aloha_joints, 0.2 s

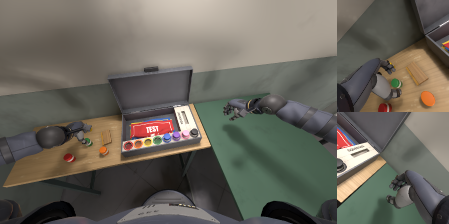R joints 55 73 -72 110 61 -43 23, 511 -318 148, 0 0 -100, 93 36 0, 20, tips 15 29 124, 21 65 125, 4 64 125, -13 65 121, -28 66 109. L joints 50 88 -85 123 25 -52 86, 416 415 104, 0 0 -100, -93 -36 0, 54, tips 15 -12 125, 24 -81 126, 6 -81 125, -10 -41 66, -22 -39 59. Torso joints 811. Base. Head 0 52. Camera 125 0 676, 62 0 -79, 0 -100 0
[0.866, 1.527, -1.480, 2.145, 0.434, -0.900, 1.508, 0.56, 0.015, -0.012, 0.125, 0.024, -0.081, 0.126, 0.006, -0.081, 0.125, -0.010, -0.041, 0.066, -0.022, -0.039, 0.059, 0.957, 1.280, -1.264, 1.924, 1.066, -0.751, 0.403, 0.21, 0.015, 0.029, 0.124, 0.021, 0.065, 0.125, 0.004, 0.064, 0.125, -0.013, 0.065, 0.121, -0.028, 0.066, 0.109, 0.811, 0.000, 0.000, 0.000, 0.000, 0.907]

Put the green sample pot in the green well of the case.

[0.837, 1.538, -1.492, 2.068, 0.415, -0.818, 1.522, 0.56, 0.015, -0.012, 0.125, 0.024, -0.081, 0.126, 0.006, -0.081, 0.125, -0.010, -0.040, 0.065, -0.021, -0.039, 0.059, 0.956, 1.281, -1.264, 1.925, 1.065, -0.751, 0.404, 0.21, 0.015, 0.029, 0.124, 0.021, 0.065, 0.125, 0.004, 0.065, 0.125, -0.013, 0.065, 0.121, -0.028, 0.066, 0.109, 0.811, 0.000, 0.000, 0.000, -0.003, 0.907]
